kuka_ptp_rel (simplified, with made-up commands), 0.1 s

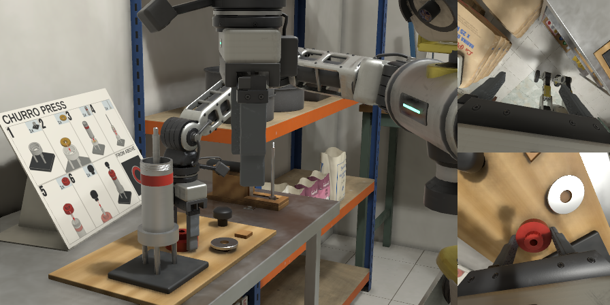R joints 100 47 -121 95 -86 66 13, 466 -255 826, 1 -1 -100, -54 84 -1, 65. L joints -18 129 34 97 128 -95 26, 390 334 1134, 0 0 -100, 0 -100 0, 110. Torso joints 370. Base. Camera 440 917 1275, -6 -97 -23, -100 6 0

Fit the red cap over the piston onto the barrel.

R: PTP_REL {A1 0.73, A2 0.29, A3 0.32, A4 0.40, A5 0.37, A6 0.83, A7 -0.04}
R: GRIP(54.6)
